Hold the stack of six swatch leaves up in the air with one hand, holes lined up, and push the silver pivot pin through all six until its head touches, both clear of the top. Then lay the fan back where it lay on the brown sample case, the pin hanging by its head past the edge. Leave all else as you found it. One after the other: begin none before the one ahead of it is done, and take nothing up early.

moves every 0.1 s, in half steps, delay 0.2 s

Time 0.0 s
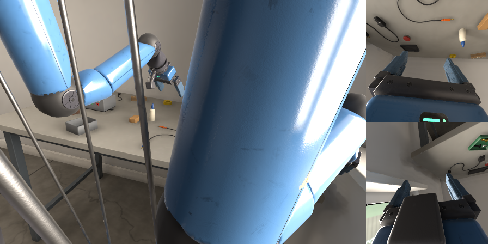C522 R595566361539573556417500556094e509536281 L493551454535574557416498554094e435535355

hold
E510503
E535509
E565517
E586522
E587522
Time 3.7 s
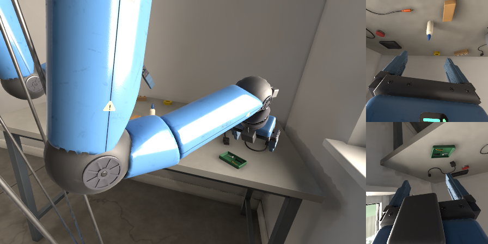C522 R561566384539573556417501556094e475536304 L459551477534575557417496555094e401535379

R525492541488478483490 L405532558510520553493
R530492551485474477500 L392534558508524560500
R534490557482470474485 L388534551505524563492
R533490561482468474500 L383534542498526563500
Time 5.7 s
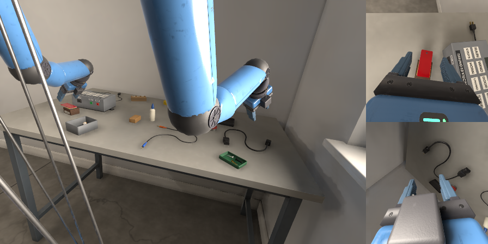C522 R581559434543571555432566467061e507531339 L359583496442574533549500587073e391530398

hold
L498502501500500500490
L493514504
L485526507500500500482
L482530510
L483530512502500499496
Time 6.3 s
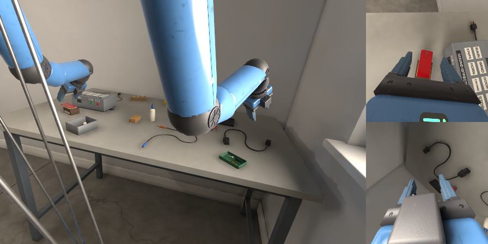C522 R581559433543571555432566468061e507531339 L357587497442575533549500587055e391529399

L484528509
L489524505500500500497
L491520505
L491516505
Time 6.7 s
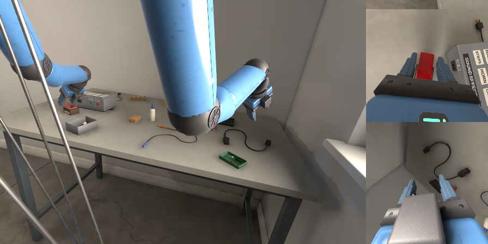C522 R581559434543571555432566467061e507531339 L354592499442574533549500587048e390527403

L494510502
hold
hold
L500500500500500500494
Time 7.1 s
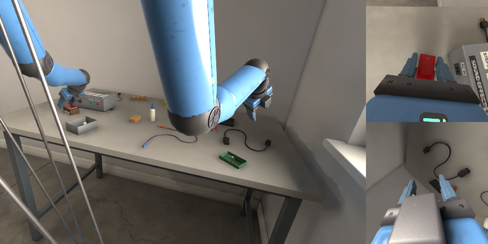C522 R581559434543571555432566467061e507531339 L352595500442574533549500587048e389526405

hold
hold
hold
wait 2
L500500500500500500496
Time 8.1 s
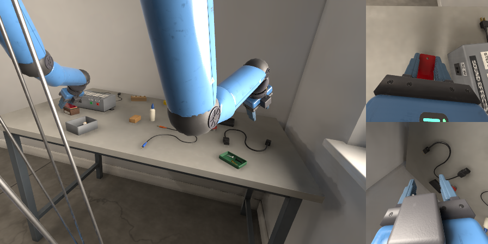C522 R581559434543571555432566468061e507531339 L352596500442574533549500587038e389526405

L500500500500500500490
hold
hold
hold
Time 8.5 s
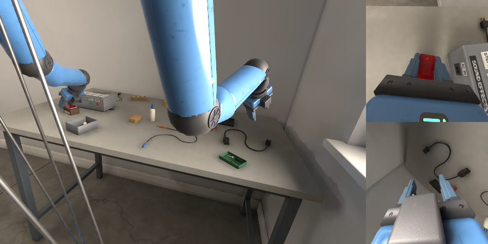C522 R581559434543571555432566467061e507531339 L353596500442574533549500587038e389526405

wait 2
L499476498
R498502499499498502492 L502452499
R488518489488496508500 L511440501504494493500
R477540478475494514479 L527442498507484483500
R460562464461490522500 L554454498514468464500
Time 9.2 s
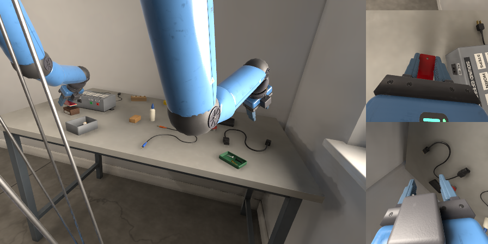C522 R580559433541573554432564466061e508531339 L353589500442575533549499587038e389528402

R445578450449488532471 L582470500520454448500
R436582440446486535500 L601478501517444440500
R435578436448484535489 L608482498514438437500
R445572442455486530500 L613482493508436437500
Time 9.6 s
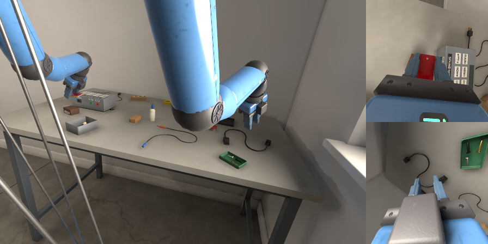C522 R571574424522593530426536444025e510529344 L367580500458586529520477595038e391527403

R456564451465490523500 L617482487500434439500
R474552470481494514500 L619480485494432439500
R490540488494498506500 L622480482488432441500
R497522497 L623478479481432443500
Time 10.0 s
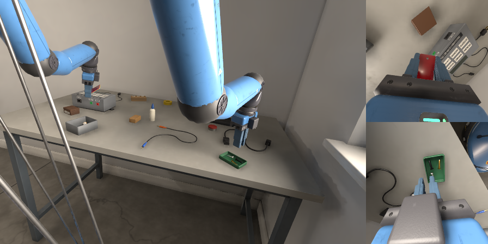C522 R559590413501600502428502431015e512527347 L392576498489597520461477589038e394525407

L625478477474432447500
L623478473466434450500
L621474472460436450500
L618472470452438454500
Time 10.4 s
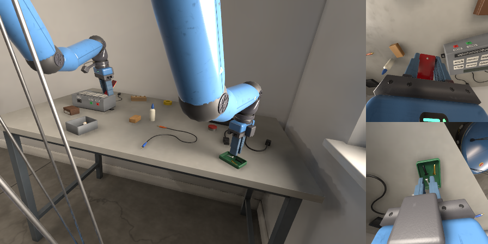C522 R559594412500600500428500431015e512527347 L419571493522597508419514557038e397523410

L615472467447440458500
L612472464440444462500
L607470461435448464500
L603468460429452467500
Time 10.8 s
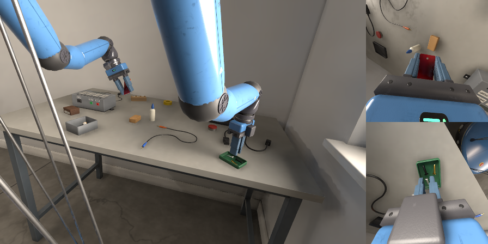C522 R559594412500600500428500431015e512527347 L445565487553584492416553505038e400521413

L595468463426458470500
L587468463423464473500
L575468465422470478500
L556474472437480484500
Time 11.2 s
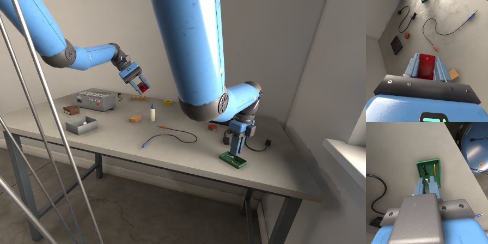C522 R559594412500600500428500431015e512527347 L467558478576560474437557448038e404518416

L536482481455488491500
L518490490476494497500
hold
hold
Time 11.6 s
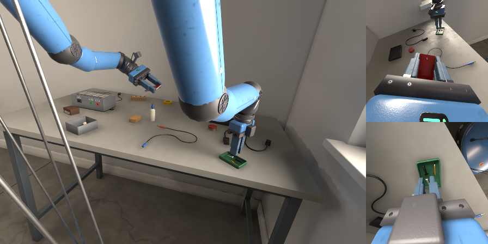C522 R559594412500600500428500431015e512527347 L477553473585538465451535420038e406516418

hold
hold
R495506504
R492514507
R492516507
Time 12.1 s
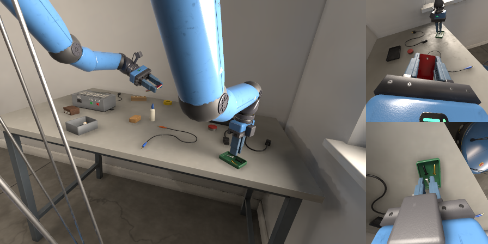C522 R559594412500600500428500431015e512527347 L478553473585538464451534420038e407516418

R495516504
R496516501
R498518499
R499514498
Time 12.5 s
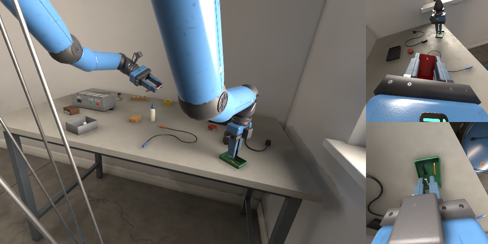C522 R557598413500600500428500431015e512526348 L478553473585538464451534420038e407516418

R500512500
hold
hold
R499500498500502500485
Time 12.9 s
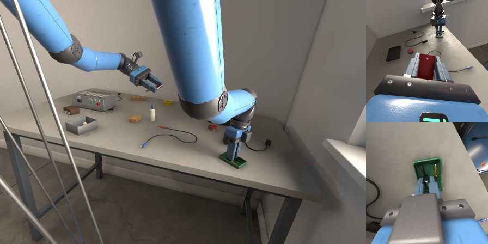C522 R557601413500600500428500431015e512526349 L478553473585538464451534420038e407516418

R499500498
hold
hold
hold
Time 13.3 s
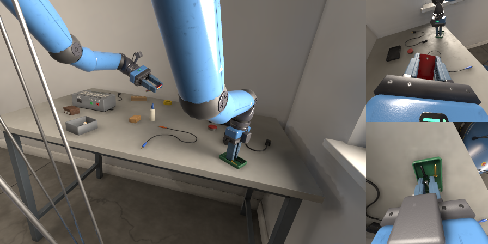C522 R557601413500600500427500431015e512526349 L478553473585538464451534420038e407516418

hold
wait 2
R500476500
R499454502500496500500
R488444514505480503500
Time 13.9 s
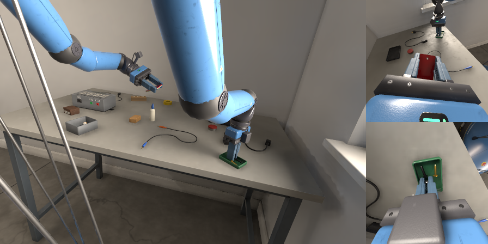C522 R557600413500600500427500431009e512527348 L478553473585538464451534420038e407516418

R477444528510462505500
R467450542516446504500
R459460552520436504500
R456466553522432504500
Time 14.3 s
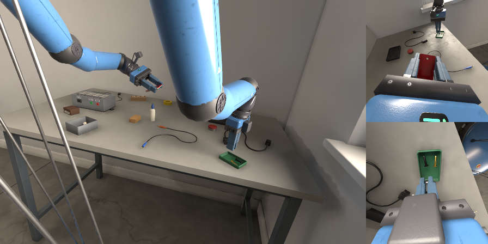C522 R554588418497600506443503418009e510527348 L478553473585538464451534420038e407516418

R455466551523432501500
R454464549525434501500
R452464548527434498500
R451462546528432496500
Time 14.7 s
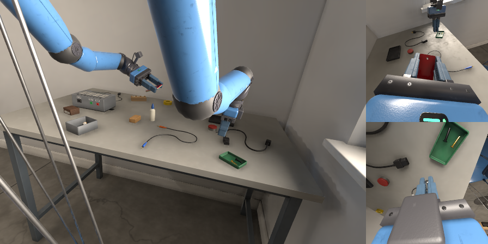C522 R542579431488597521497521402009e509527349 L478553473585538464451534420038e407516418

R451464544530434495500
R451462544531436493500
R448462543533436490500
R447462539533436490500
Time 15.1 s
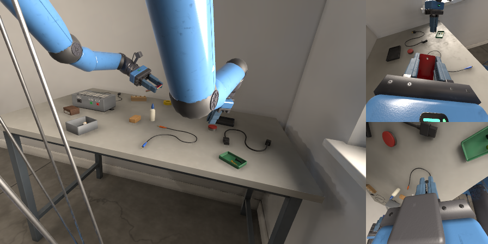C522 R533572439480592532539538416009e507527351 L478553473585538464451534420038e407516418

R447464537534438490500
R446462535538440486500
R445462533538440486500
R445462531539440484500
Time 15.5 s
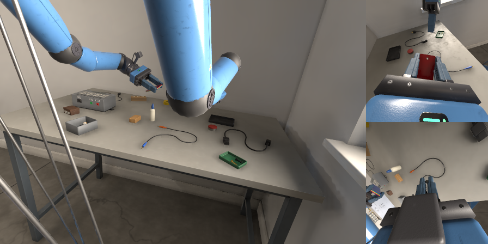C522 R519563449468584544578550463009e505527352 L478553473585538464451534420038e407516418

R446460529541442483500
R446460527543444483500
R445460525545446482500
R444460523547448482500
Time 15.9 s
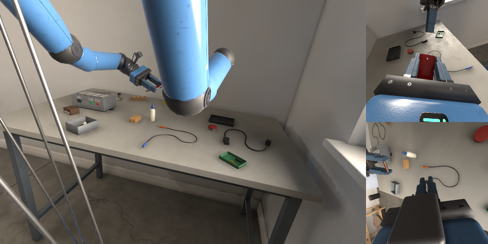C522 R509556455458575551589544509009e503527353 L478553473585538464451534420038e407516418

R444460521548450479500
R445460517550452479500
R444460515550454480500
R443460513552454480500
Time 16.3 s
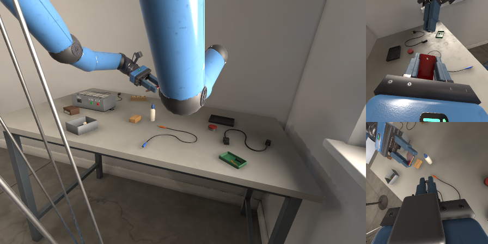C522 R496547460447563557581518556009e501527353 L478553473585538464451534420038e407516418

R443462513554458477500
R443478517547466482500
R444496523538472486500
R458514527522484491500
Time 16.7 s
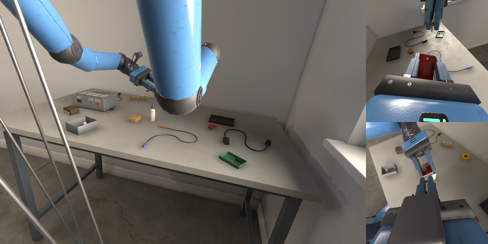C522 R484539464437549560558479579009e499527354 L478553473585538464451534420038e407516418

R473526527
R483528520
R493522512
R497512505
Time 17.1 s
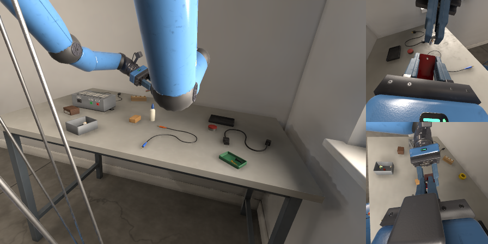C522 R475542469433544559549466580009e497525357 L478553473585538464451534420038e407516418

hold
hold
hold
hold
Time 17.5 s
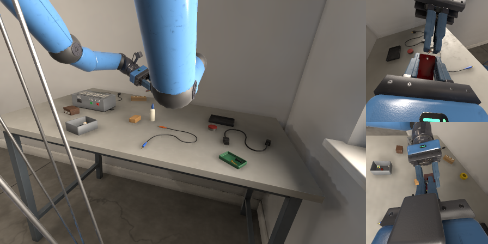C522 R474545470433544560549466580009e497525358 L478553473585538464451534420038e407516418

R494502506500500506500
R491506511501498510500
R493508511501498510500
R496508507500500508500
R499504504
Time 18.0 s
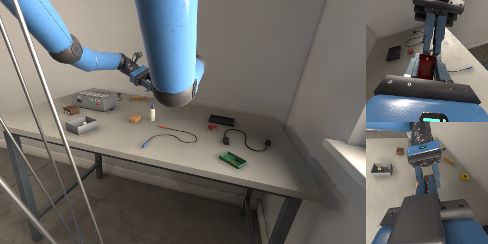C522 R473546472430541559550468581009e497524360 L478553473585538464451534420038e407516418

R500502500
R502504499
R504506499
R504506501
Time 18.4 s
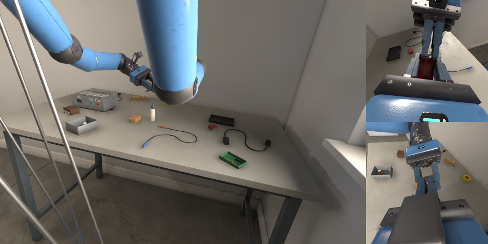C522 R473547473429539559551470581009e497524360 L478553473585538464451534420038e407516418

R504508501
R504506501
R504506499
hold
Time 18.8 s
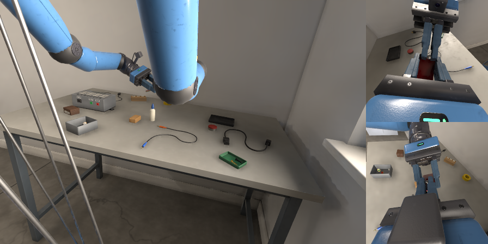C522 R474549473429539559551470581009e498523360 L478553473585538464451534420038e407516418

hold
hold
R500500500 L498498499499500498500
R498498501499500498510
R498498501500500500503
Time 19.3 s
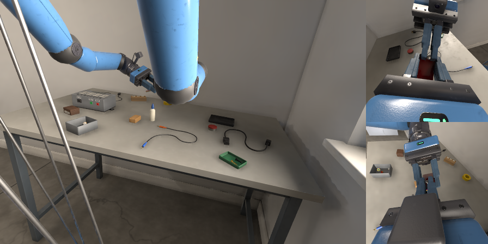C522 R474549473429539559551469581009e498523360 L478553473585538464451534420038e407516418

R500496500500500500500
R496488499499502496500
R491480497500502492500
R484478496499500490500
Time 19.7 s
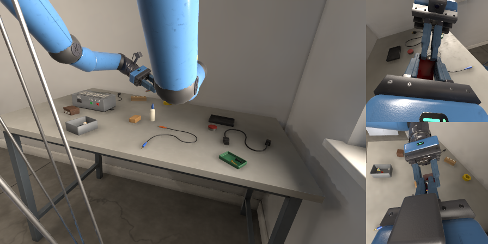C522 R474548473430539559551469581012e498523360 L477553473586537464452534419038e406516418

R484480501500500492500 L500498500
R490486501501500496500
hold
hold
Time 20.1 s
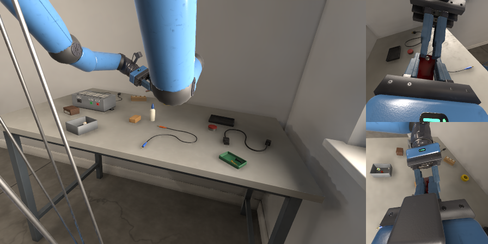C522 R471544473433544559549466581012e496524360 L478553473586537464452534419038e406516418

R500500500500500500488
hold
hold
hold
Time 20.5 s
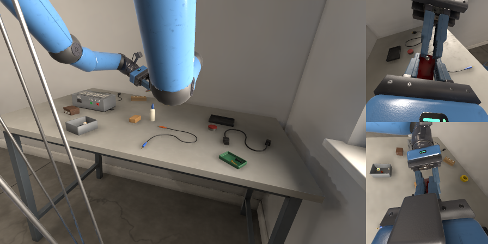C522 R471544473433544559549466581012e496524360 L478553473586537464451534419038e406516418

hold
hold
R502500499
R504504499
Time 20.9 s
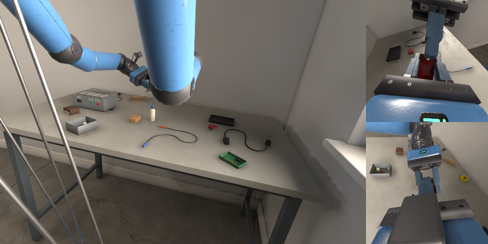C522 R471544473433544559549466581000e496524360 L478553473586537464452534419038e406516418

R504508501
R506512500
R508514500
R508514500
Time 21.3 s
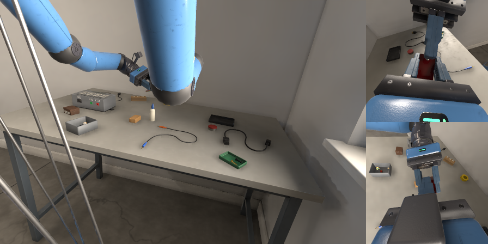C522 R472546473433544559549466581000e496524360 L478553473586537464452534419038e406516418

R508512500
R508510500
R506508500
hold
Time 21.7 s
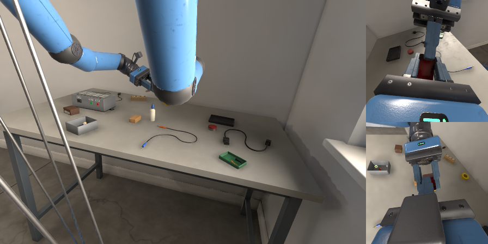C522 R474549473433544559549466581000e497524360 L478553473586537464451534419038e406516418

hold
hold
R504490493
R509476483
R522460468
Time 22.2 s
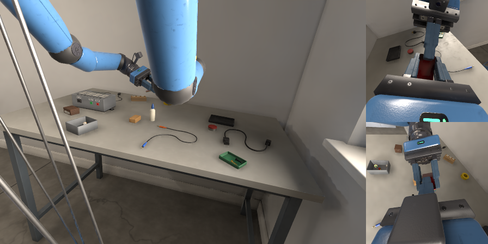C522 R474549473432544559549466581000e497524360 L478553473586538464452534419038e407516418

R540454459499502496510 L498500501504500501500
R560464465497510484509 L485506507520504504500
R574484475494518473520 L469514514538510507500
R587506490492526461500 L449522524556516512500
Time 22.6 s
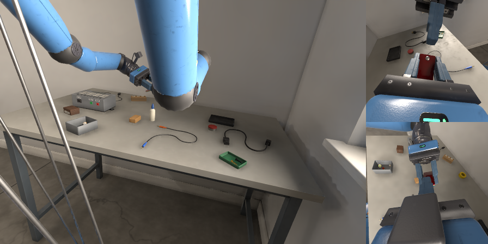C522 R481540466435546560549465580000e499527354 L477554473585539465451537421038e406516417

R595522502490530453524 L433528533568524519500
R601528503491534449500 L423530534572530522500
R606528499494534447538 L416528534570536525500
R608528492496532447500 L410526534565542528500
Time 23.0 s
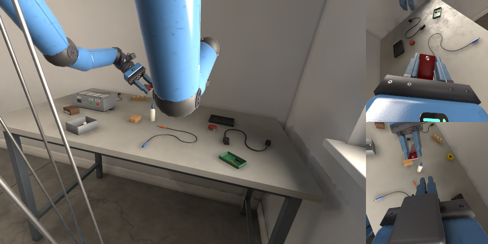C522 R501542465465566567552454572018e499528352 L465559479575562476436559452038e402519415

R607524488497532449515 L406526535562544531500
R584518487500526460500 L400526535559548534500
R556510491500516473500 L397524531553552538500
R528504496499508484500 L392524529548556540500
